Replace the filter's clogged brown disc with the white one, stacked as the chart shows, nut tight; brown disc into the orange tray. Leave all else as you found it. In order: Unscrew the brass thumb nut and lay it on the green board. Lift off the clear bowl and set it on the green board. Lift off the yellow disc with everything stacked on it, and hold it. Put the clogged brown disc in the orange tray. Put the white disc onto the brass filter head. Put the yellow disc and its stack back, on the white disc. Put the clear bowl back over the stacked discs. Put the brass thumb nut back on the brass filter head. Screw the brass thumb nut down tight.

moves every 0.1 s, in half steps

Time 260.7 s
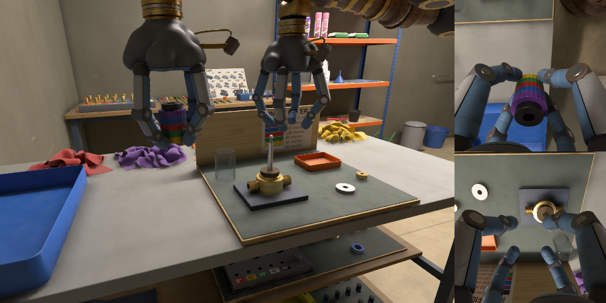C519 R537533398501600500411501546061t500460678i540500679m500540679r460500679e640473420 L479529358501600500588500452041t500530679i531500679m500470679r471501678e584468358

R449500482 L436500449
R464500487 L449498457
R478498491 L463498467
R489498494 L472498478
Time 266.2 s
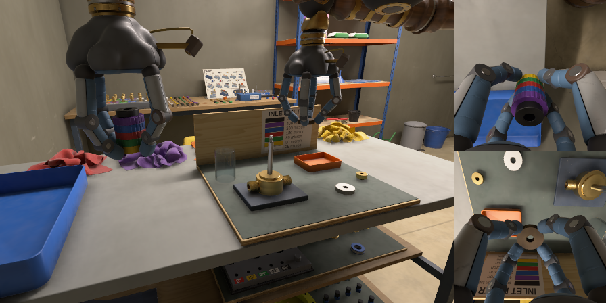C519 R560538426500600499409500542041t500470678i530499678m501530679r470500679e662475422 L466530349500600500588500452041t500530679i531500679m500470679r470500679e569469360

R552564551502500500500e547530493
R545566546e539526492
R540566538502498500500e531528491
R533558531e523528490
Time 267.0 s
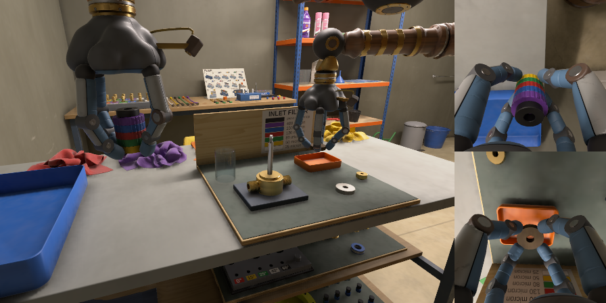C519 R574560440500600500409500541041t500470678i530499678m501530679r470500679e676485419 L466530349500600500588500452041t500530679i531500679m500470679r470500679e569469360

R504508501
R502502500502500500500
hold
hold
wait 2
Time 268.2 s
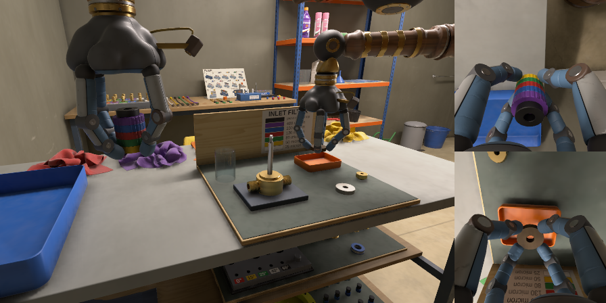C519 R575561441500600500409500540041t500470678i530499678m501530679r470500679e676485419 L466530349500600500588500452041t500530679i531500679m500470679r470500679e569469360

R500512498500502500500
R500524500
R502532500500504500500
R502536500500506500500
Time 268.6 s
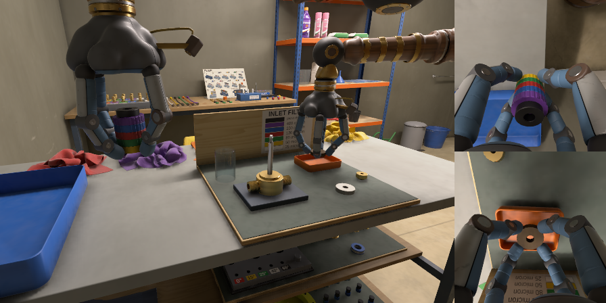C519 R575566441500600500409500542041t500470678i530499678m500530678r470499678e676488418 L466530349500600500588500452041t500530679i531500679m500470679r470500679e569469360

R502530500500506500500
R502520498500504500500
R500512498500504500500
R500508498500504500500
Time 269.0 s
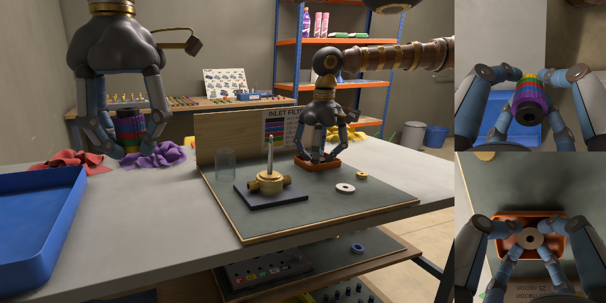C519 R575572441500600499411500545041t500470678i530499678m500530678r470499678e676492417 L466530349500600500588500452041t500530679i531500679m500470679r470500679e569469360

hold
hold
hold
R500498498502500502500t500504499i494500498m499494498r506500498
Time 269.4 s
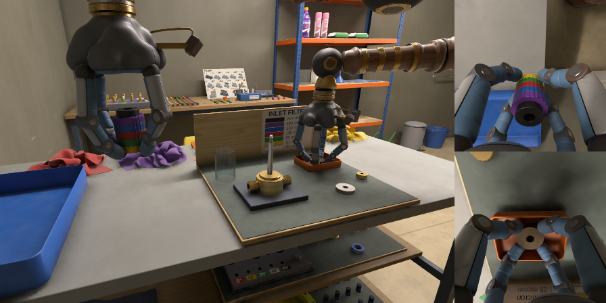C519 R575573442500600499411500546041t500470678i530499678m500530678r470499678e676492417 L466530349500600500588500452041t500530679i531500679m500470679r470500679e569469360

Rt500501500i499500500m500499500r501500500
Rt500499500i501500500m500501500r499500500
Rt500499499i501500499m500501499r499500499
Rt500498499i502500499m500502499r498500499
R499496496t500497500i503500500m500503500r498500500
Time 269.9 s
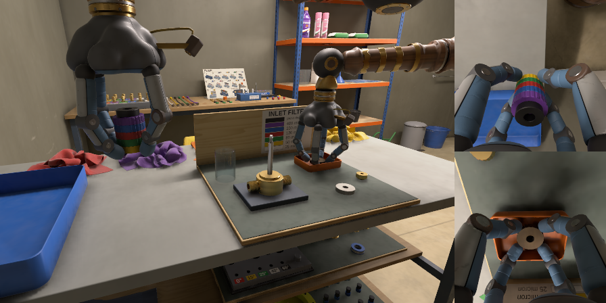C519 R575573442499600500411499546045t500468678i533499678m500532678r468499678e676492416 L466530349500600500588500452041t500530679i531500679m500470679r470500679e569469360

R499488496r498500500
R500478498m500502500r497500500e495484507 Lm501510496r507498497
R502472498
R501466496t500499500i501501500m500501500r498501500
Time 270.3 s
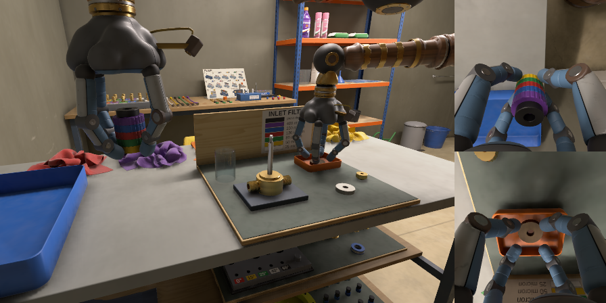C519 R575569442499600500411499546050t500465678i535499679m500535678r465499678e677490417 L466530349500600500588500452041t500530679i531500679m500469679r470500679e569469360

R500452486
R502442471
R503458443
R505482414e508500499
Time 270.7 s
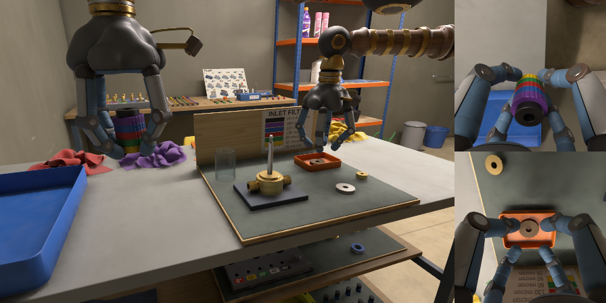C519 R576559435499600501411499547051t500465678i535500679m500535678r464500679e679487418 L466530349500600500588500452041t500530679i531500679m500469679r470500679e569469360

R507498402
R507502402
R506504406
R505504414
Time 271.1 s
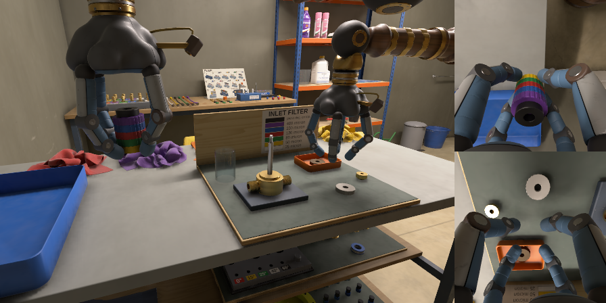C519 R577559414499600501411499547051t500465678i535500679m500535678r464500679e682491416 L466530349500600500588500452041t500530679i531500679m500469679r470500679e569469360

R505504426e493514495
R503504441e491508497
R501502455
R501500467
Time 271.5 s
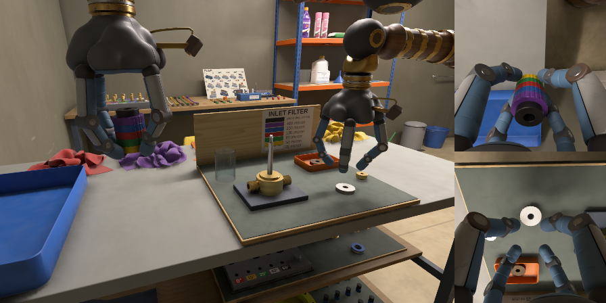C519 R578560401499600501411499547051t500465678i535500679m500535678r464500679e681493415 L466530349500600500588500452041t500530679i531500679m500469679r470500679e569469360

R501500478
R500500486
R501498492
hold
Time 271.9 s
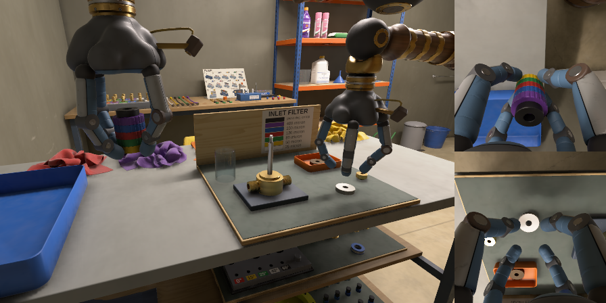C519 R578560398499600500411499546051t500465678i535500679m500535678r464500679e681494415 L466530349500600500588500452041t500530679i531500679m500469679r470500679e569469360

hold
hold
R500516498t500496500i504500500m500505500r496500500
R502534498500500498500
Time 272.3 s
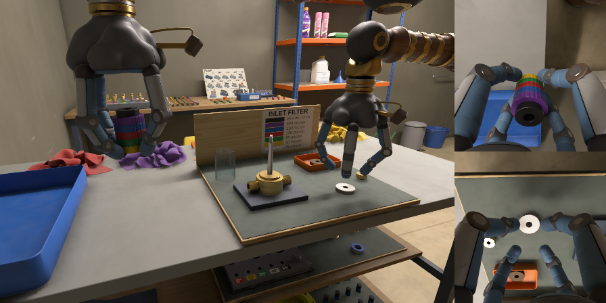C519 R578563398500600500411500546055t500462678i537500679m500537678r463500678e681495415 L466530349500600500588500452041t500530679i531500679m500469679r470500679e569469360

R502544498
R502544498
R502538498
R502526498e498506498
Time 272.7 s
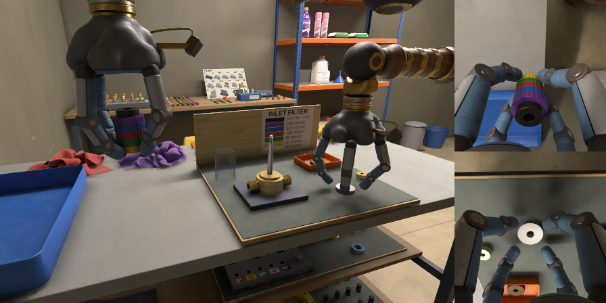C519 R579572398500600500411501546060t500461678i539500679m500540679r461500679e681499412 L466530349500600500588500452041t500530679i531500679m500469679r470500679e569469360

R499516496
R500508498 Lr507500497
hold
hold
hold
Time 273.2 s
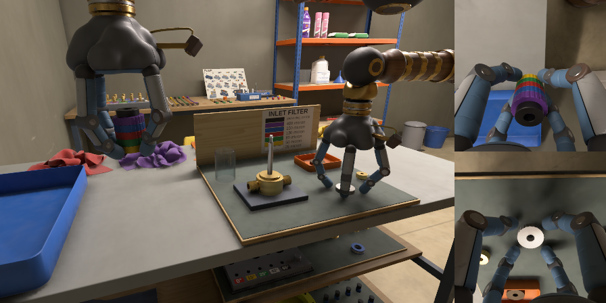C519 R579574398500600500411500546060t500461678i539500679m500540679r461500679e682500412 L466530349500600500588500452041t500530679i531500679m500470679r470500679e569469360

Rt500505500i495500500m500495500r505500500
Rt500510500i489500500m500490500r511500500
R499500496502500500500t500511500i488500500m500489500r511500500
Rt500511500i488500500m500488500r512500500
